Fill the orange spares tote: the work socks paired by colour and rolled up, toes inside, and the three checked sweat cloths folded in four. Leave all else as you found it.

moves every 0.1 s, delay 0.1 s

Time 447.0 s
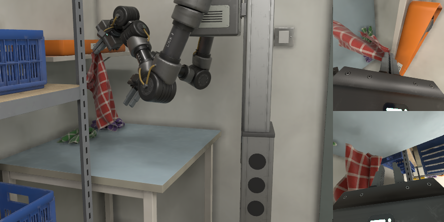C510 R457559629448574459570509429024e535538706 L426506636437559551451419533002e489534569

R505513529515507498500 L501506498499501498500
R505513529517507496500 L501507497499501498500
R505512530516506494500 L501508498498501498500
R506513534513505492500 L502511497497499497500
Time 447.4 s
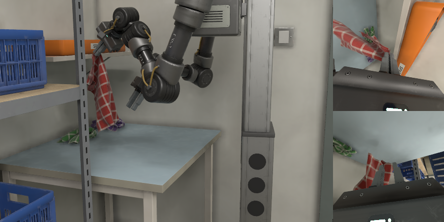C510 R459564639447581476564520426024e535537711 L427508636439561551450421535002e492535571

R508516536509504489500 L502513497496498496500
R510518539508503488500 L503514496496498496500
R511518540507503487500 L503514497497499496500
R510519541506503489500 L501515497497499495500
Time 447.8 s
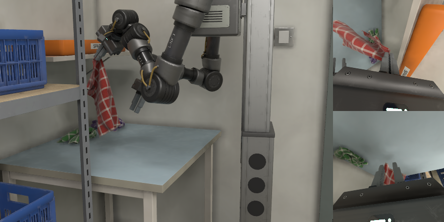C510 R462571655459591492563522426024e551541691 L428514634441566547446425538002e491535568

R510519539505503491500 L501515498497499495500
R510520539505503493500 L501514498496500496500
R511519535503503495500 L502514498497500497500
R510515529502503497500 L502511498498500497500
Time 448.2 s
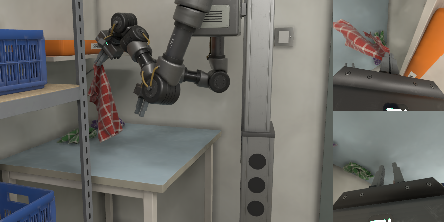C510 R466578670470595500563519425024e555541687 L428520633445572543441430541002e492536568

R508511521502502498500 L502508498499500497500
R505507514 L501505499499500498500
R502505509501501499500
L500502500
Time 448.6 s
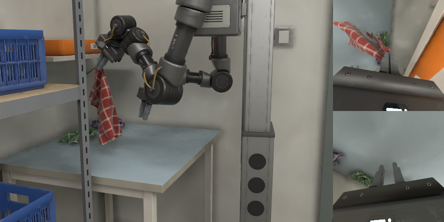C510 R469583678472596502561519423024e558541689 L429523633448574542439433542002e493536568

hold
hold
hold
hold
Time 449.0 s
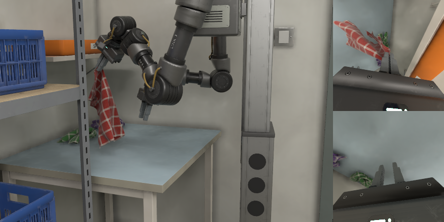C510 R469583678473596503561519423024e558541689 L429523633448574542439433542002e494536568

hold
L504505498499500499500
L509512495498500497500
L516521490496500495500
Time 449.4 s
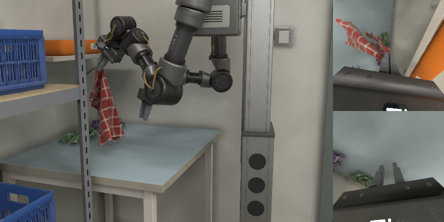C510 R469583678473596503561519423024e558541689 L429524632448575541438434542002e495536567

L520527488495500493500e514505484
L522530487495500493500e516505483
L522531487495500493500e519506484
L522531487495500493500e519506485
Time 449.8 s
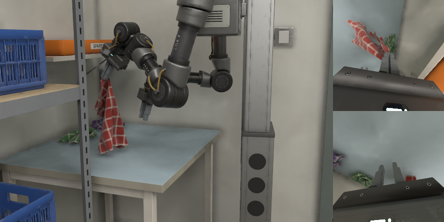C510 R469583678473596503561519423024e558541690 L437535628455581537433442546002e501539560

L523531487495500492500e519505486
L523530486495500492500
L524530486495499492500
L524529486495498493500
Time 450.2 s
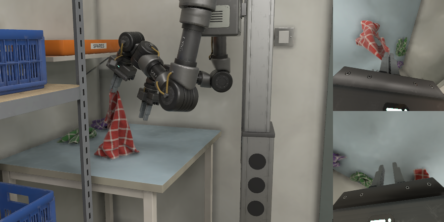C510 R469583678473596503561519423024e558541689 L445545623462587532428451549002e506540556

L524530486495498492500
L524529486495499492500
L524529487495499493500
L524528487495499494500
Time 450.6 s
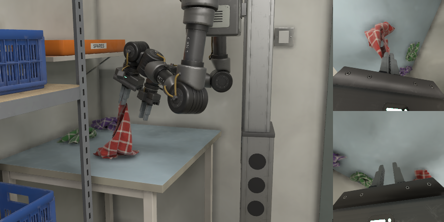C510 R469583678473596503561519423024e558541689 L455558617472593524422463551002e515541549

L524528487496498493500
L524528487497498494500
L525528487497498494500
L525527487497499495500
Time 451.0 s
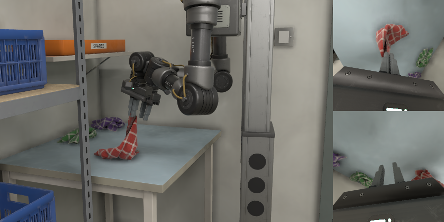C510 R469583678473596503561519423024e558541689 L465569612479596519418472550002e523540544

L525527488497499495500
L525528488497499495500
L525528488497498495500
L526527487497498495500
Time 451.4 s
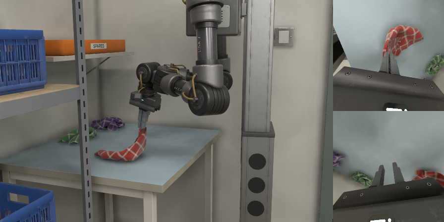C510 R469583678473596503561519423024e558541689 L474580607486598515416480550002e531539540

L525526487497498496500
L526526487498497497500
L525525487498497497500
L521521489499498497500
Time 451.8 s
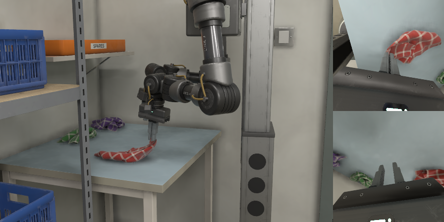C510 R469583678473596503561519423024e558541689 L484591602490599511413486548002e538538535

L515515492499498498500
L510510495
L505506497499499499500
hold
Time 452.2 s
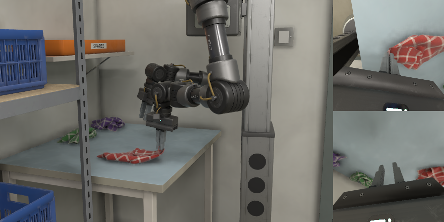C510 R469583678473596503561519423024e558541689 L490596599492599509412489546002e542537534

hold
L501500500
hold
hold
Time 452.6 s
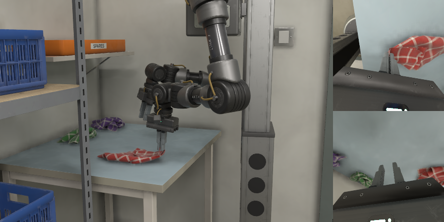C510 R469583678473596503561519423024e558541689 L491597599493599509412490546002e542537534

hold
R499502494500497498512
R498505487500493496500
R496508478500488493500
R495510473500485491500
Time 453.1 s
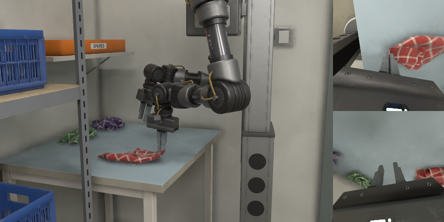C510 R468584675476597501566517427034e556541687 L491597599493599509412490546002e542537534

R495511469499483490500
R495511469499483491500
R496512470498482494500
R496511472497482497500
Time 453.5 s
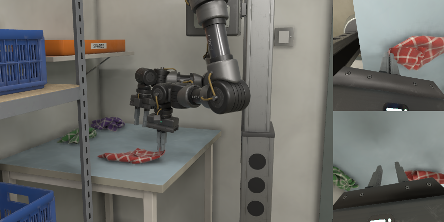C510 R466589662489599495584507446036e546541676 L490597599493599509412490546002e542537534

R496511473496481500500
R495511472496481501500
R496512473496481501500
R496511473496481501500
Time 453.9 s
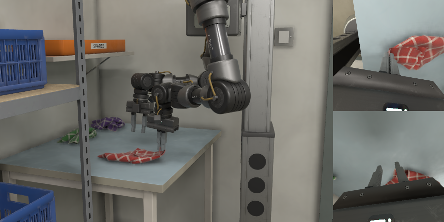C510 R465594651491599488595505469036e542540673 L491597599493599509412490546002e542537534

R496511475498482501500
R496511475501483499500
R497511478506484497500
R497510480510486497500
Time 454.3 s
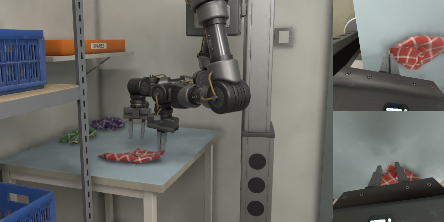C510 R463598642496599488600503493036e534539674 L491597599493599509412490546002e542537534

R498508485510489497500
R499507489508492497500
R500504493505495498500
R500502496503497499500
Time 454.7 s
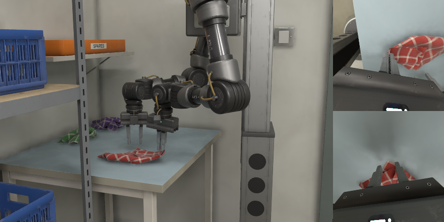C510 R463601637500600499600500505036e526538675 L490597599493599509412490546002e542537534

hold
hold
hold
R500504499500499500500
R499508498500498500500
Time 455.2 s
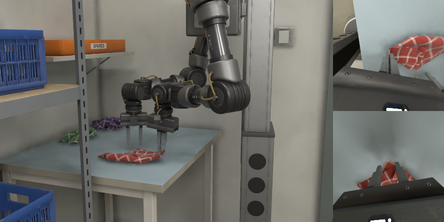C510 R463601636500600500600500506036e525537675 L491597599493599509412490546002e542537534

R498514497500498500500
R499516495500498500500
R499516495
R500512496
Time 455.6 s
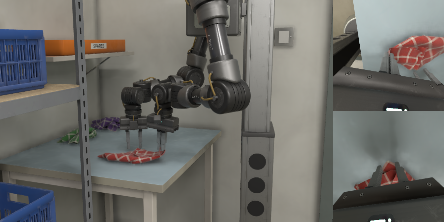C510 R462606635501600501600499509036e522537677 L491597599493599509412490546002e542537534

R500507498
R500504499
R501504500500499500500
hold
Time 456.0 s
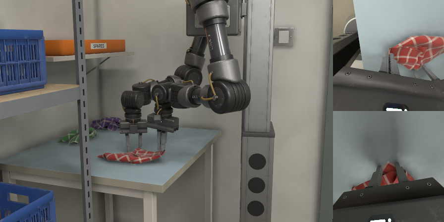C510 R462609634500600500600500509036e520536677 L491597599493599509412490546002e542537534

L499500500
hold
hold
R501504500500500500497
hold
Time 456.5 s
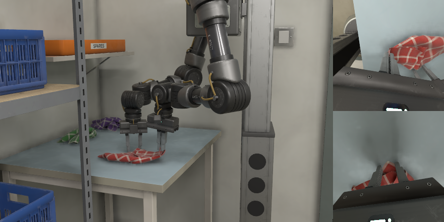C510 R462609634500600500599500510036e520536677 L491597599493599509412490546002e542537534

R501504500500500500497
R501504500500500500497
hold
R501504501500500500497
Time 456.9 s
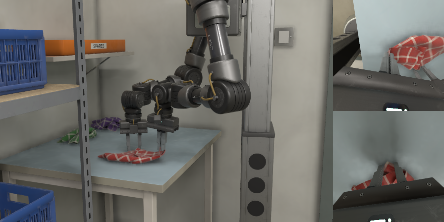C510 R462609634500600500600500510031e520536678 L491597599493599509412490546002e542537534

hold
R500504501500500500497
hold
R500504501500500500497
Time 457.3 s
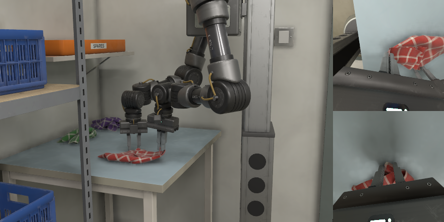C510 R462609634500600500599500510026e520536678 L491597599493599509412490546002e542537534

hold
R501504501501500500497
hold
R501504501500500500497
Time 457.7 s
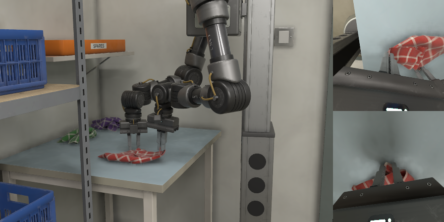C510 R462609634500600500599500510021e520536678 L491597599493599509412490546002e542537534

hold
R501504501500500500497
hold
R500504501501500500497
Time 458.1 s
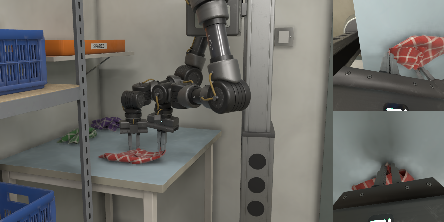C510 R462609634500600500599500510015e520536678 L491597599493599509412490546002e542537534

hold
R500504501500500500497
hold
R501504501500500500497
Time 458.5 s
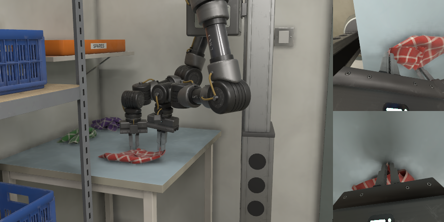C510 R462609634500600500599500510010e520536678 L491597599493599509412490546002e542537534

hold
R501504501501500500497
hold
hold
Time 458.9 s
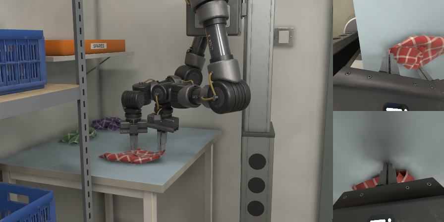C510 R462609634500600500599500510002e520536678 L491597599493599509412490546002e542537534

hold
hold
L499500500500500500534
hold
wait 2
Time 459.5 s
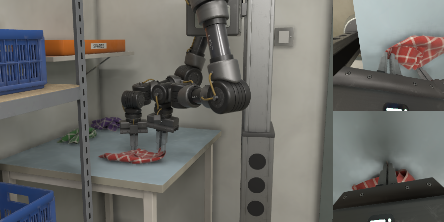C510 R462609634500600500599500510002e520536678 L490597599493599509412490546023e542537534

hold
hold
L500500500
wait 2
R500499502500504500500 L499497499501498500500
R499492504499508501500 L499493498502496500500
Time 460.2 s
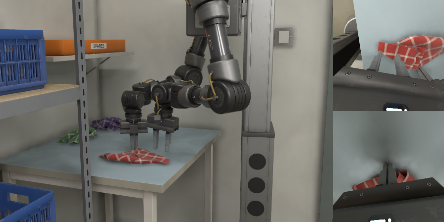C510 R462609634500600500600500510002e521536678 L491597599493599509412490546036e542537534

R498483507499514502500 L498489497502493500500
R498475509499518503500 L498486496503490500500
R498472509498520503500 L498485496504489501500
R496472509497520504500 L498485496504489502500
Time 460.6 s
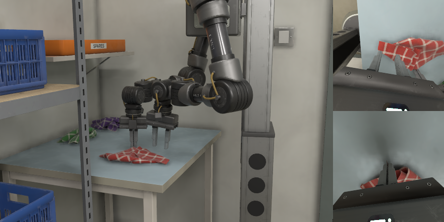C510 R461602637497600499599503490002e527538677 L490592598492599512407488536036e546536533

R496475509496519505500 L495487498505491503500
R495478509495519505500 L493490499506492505500
R495480508494518506500 L493492501507493506500
R494480508494518507500 L492492502507493507500e529494515
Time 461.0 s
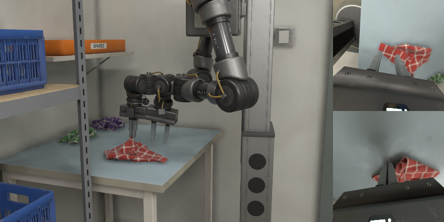C510 R459592640490599494593508465002e534540676 L488587597485597518404481523036e550534532

R494480508494518507500 L493492502507493506500e542492532
R494480508494518506500 L493492501507493506500e546489541
R495480508494518506500 L492493500506493507500e542487540
R494480508494518507500 L493493499506493507500e530488529
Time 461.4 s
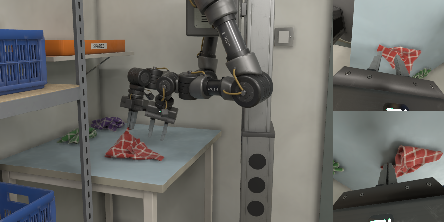C510 R457584643479597490581511442002e539540678 L485584598476594525405472512036e567530547

R494480508494519507500 L492492499506493507500e519491512
R494480508494518506500 L493492499507493506500e511494499
R494479507494518506500 L492492500507493506500
R494479508494518507500 L492492501507493506500
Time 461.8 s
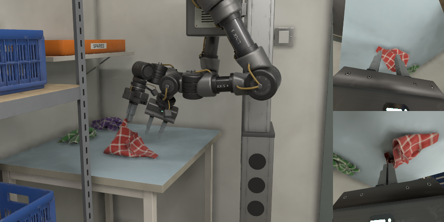C510 R455576646468594488563512423002e542541682 L482581598465589530407463500036e573527550

R493477508493518506500 L491493504508494504500
R492474508491518505500 L491494507509494501500
R491472507490518504500 L490495507510495498500
R490472506491517504500 L490495506510495497500
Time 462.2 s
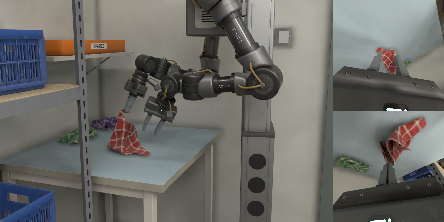C510 R452566650458590488541507409002e543541686 L479578600458583536409460487036e569528543

R490472506491517504500 L490495506509495498500
R491472507491517505500 L491495508509495498500
R492471509491518505500 L491494510509495498500
R492472509491517505500 L491494509510495498500
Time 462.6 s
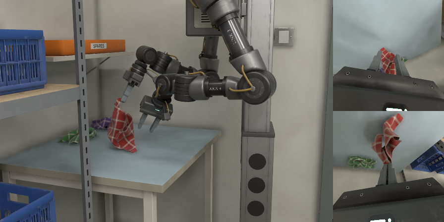C510 R449555652450586488519497402002e540541689 L475576602458580544409465477036e562531537

R490472507491517504500 L490494508510495498500
R490472506490518504500 L489494507510495498500
R490470506490517505500 L489494507509495498500
R491468508490516505500 L490495508508494498500
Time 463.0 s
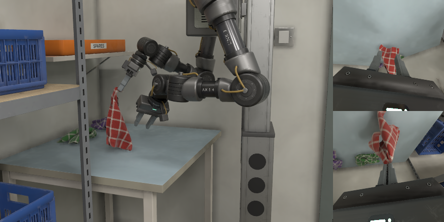C510 R445544655442581490496485401002e533539695 L471574605457575551410471466036e556532534

R491464508488514506500 L490497511506494497500
R491458507486513508500 L490497513504493496500
R490456505485512509500 L489498514503493496500
R489455505486511509500 L490498513502493495500
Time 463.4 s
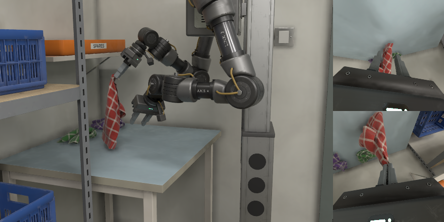C510 R442529658434574488480467408002e529539694 L467573610456573552413478456036e554535539

R489454506485511508500 L489498514502493495500
R490456507486511508500 L490498513502493495500
R491463506488510507500 L492499511502494496500
R494472504491507506500 L494499508501495497500
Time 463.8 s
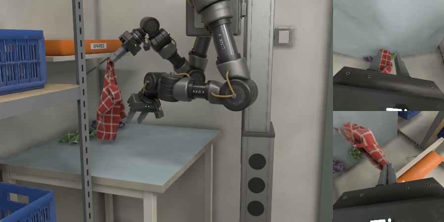C510 R438512660424564486471448420002e523537690 L463572615456574550416485448036e551537547

R496482502494504504500 L496499505501497498500
R498489501497503502500 L498499503
L499500501500499500500
hold
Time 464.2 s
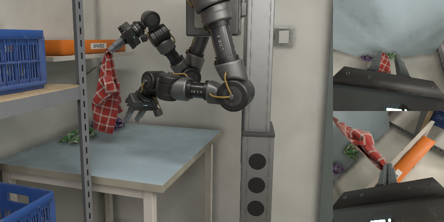C510 R436506661421559486469441426002e520536689 L461572617456575550418488445036e550537549

L500500500
hold
hold
hold
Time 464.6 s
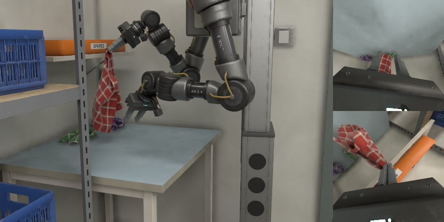C510 R436505661421559486469441426002e520536690 L461572617455575549418488444036e551537550

hold
hold
hold
hold
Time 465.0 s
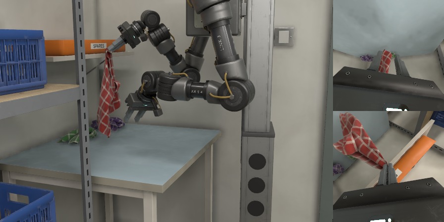C510 R436505661421559486469441426002e520536690 L461572617455575549418488444036e551537550

hold
hold
hold
hold
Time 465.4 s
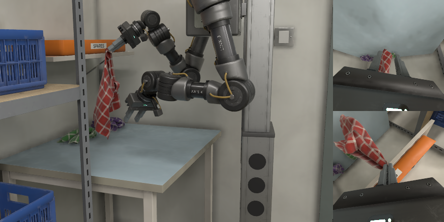C510 R436505661421559486469441426002e520536690 L461572617455575549418488444036e551537550

hold
hold
hold
hold
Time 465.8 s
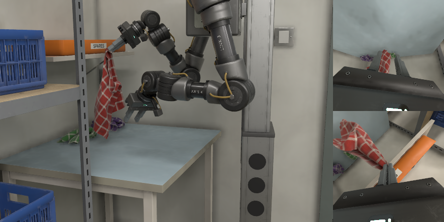C510 R436505661421559486469441426002e520536690 L461572617455575549418488444036e551537550

hold
hold
hold
hold
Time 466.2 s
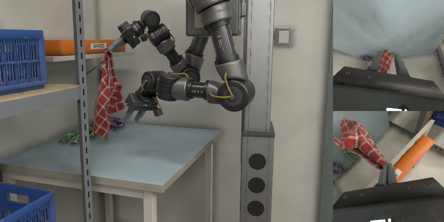C510 R436505661421559486469441426002e520536690 L461572617455575549418488444036e551537550

hold
hold
hold
hold
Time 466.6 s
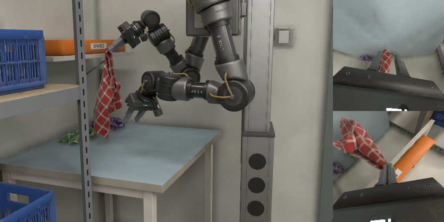C510 R436505661421559486469441426002e520536690 L461572617455575549418488444036e551537550

hold
hold
hold
hold
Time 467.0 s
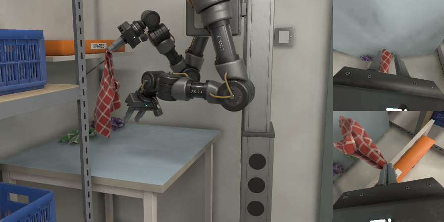C510 R436505661421559486469441426002e520536690 L461572617455575549418488444036e551537550

hold
hold
hold
hold
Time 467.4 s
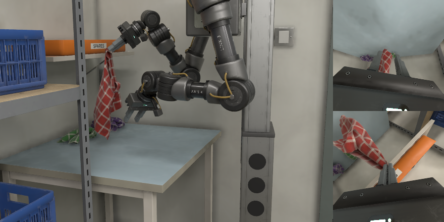C510 R436505661421559486469441426002e520536690 L461572617455575549418488444036e551537550

hold
hold
hold
hold
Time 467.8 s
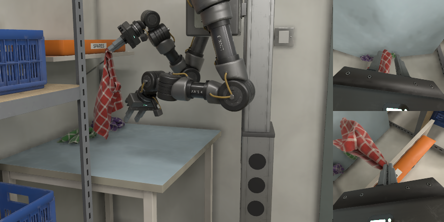C510 R436505661421559486469441426002e520536690 L461572617455575549418488444036e551537550

hold
hold
hold
hold
hold
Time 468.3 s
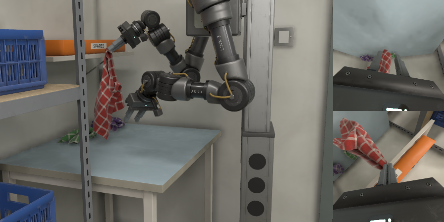C510 R436505661421559486469441426002e520536690 L461572617455575549418488444036e551537550

hold
hold
hold
hold
